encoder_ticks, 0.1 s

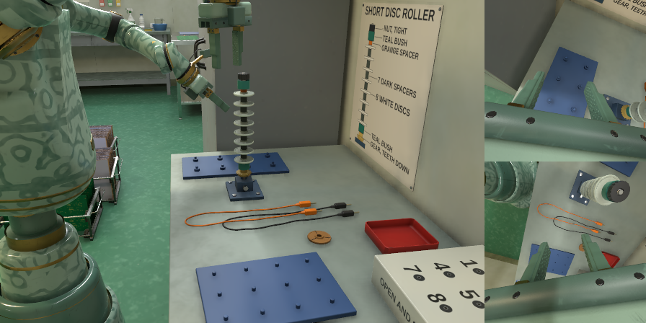R joints 130 13 -117 93 149 -87 156, 454 -40 366, 1 0 -100, 90 43 1, 50. L joints 75 60 -94 123 44 -77 -75, 514 256 195, 72 2 -69, 3 -100 1, 63. Torso joints 375. Base. Camera 211 -945 501, 27 89 -37, 96 -29 0
3529,2197,715,3104,3745,1058,3825,50,2907,2726,974,3446,2549,1174,1197,63,375,0,0,2048

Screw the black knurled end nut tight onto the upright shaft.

3545,2273,726,3203,3726,1049,3773,50,2907,2726,974,3446,2549,1174,1197,63,375,0,0,2048
